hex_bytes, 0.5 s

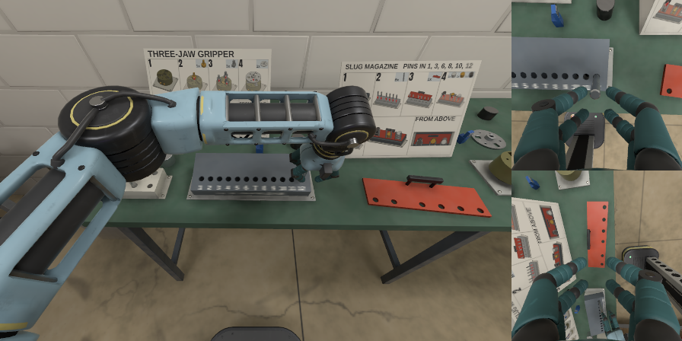R 499 207 328, 1 100 8, -10 9 -99, 26, tips 19 -21 131, 19 21 131, -19 21 131, -19 -21 131. L 129 401 333, -1 94 33, 100 1 0, 24, tips 18 20 131, 19 -21 131, -19 -19 131, -19 19 131. Base. Head 0 50. Camera 554, 0 77 64, 100 0 0

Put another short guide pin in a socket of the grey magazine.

7FB806801800800800C348008008008008008008008008008008008008D53D46827F4724801C8780080080080080080080080080080080D7FB800800800800800
